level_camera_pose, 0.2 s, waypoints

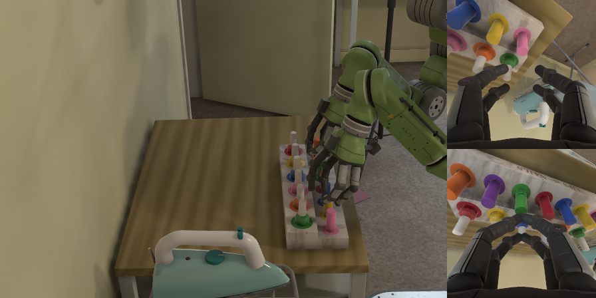R 192 832 1348, -41 90 -12, 29 1 -96, 0, tips 18 -5 146, 18 6 146, -18 5 146, -18 -6 146. L 181 807 1132, -39 90 -17, 40 0 -92, 40, tips 18 28 146, 18 -28 146, -18 -28 147, -18 28 146. Base. Camera 946, -3 52 86, 100 5 0
R548708587459590488529501404000t500500500i500500500m500500500r500500500 L545702533461590483540500408040t500500500i500500500m500500500r500500500 B500500500

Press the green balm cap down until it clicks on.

Rt501502498i500497498m500496498r500504498
